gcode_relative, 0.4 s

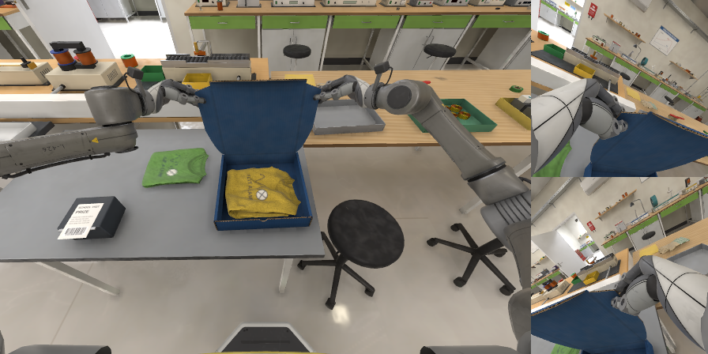R 740 -160 304, 19 89 -42, 98 -21 0, 0, tips 17 42 134, 25 57 136, 7 60 135, -11 63 131. L 722 195 302, 27 -86 -42, -95 -30 0, 0, tips 17 -42 134, 25 -54 135, 7 -58 135, -11 -61 132. Base. Head 0 49. Camera 134 0 621, 66 0 -75, 0 -100 0

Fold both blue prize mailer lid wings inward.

T1 G91 G1 X0.0 Y0.0 Z0.0 A0.0 B0.0 C0.0 S0.0
T1 M100 (thumb) 3.0 22.7 -13.5
T1 M100 (index) -3.2 -13.9 -7.8
T1 M100 (middle) -0.7 -7.8 -4.1
T1 M100 (ring) 0.0 -3.9 -1.1
T2 M100 (thumb) 1.2 -4.8 -3.5
T2 M100 (index) -0.7 3.2 -1.7
T2 M100 (middle) -0.5 1.8 -0.6
T2 M100 (ring) 0.1 1.4 -0.7
